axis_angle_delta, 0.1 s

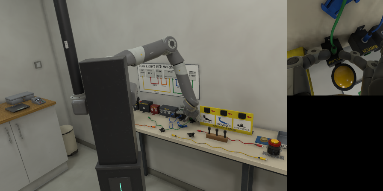R 464 -461 44, 69 -11 -72, 53 74 40, 18, tips 0 -23 158, 30 114 165, 0 18 160, -30 115 165. Base. Camera -985 -242 733, 95 9 -31, 6 -99 -10

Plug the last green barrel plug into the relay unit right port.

position: -0.8 0.3 2.2; rotation: 0.78 0.14 -0.62 3.2; gripper: 2.2; thumb: 0.0 -0.1 0.0; index: 0.0 1.0 -0.8; middle: 0.0 0.4 0.1; ring: 0.0 0.9 -0.8
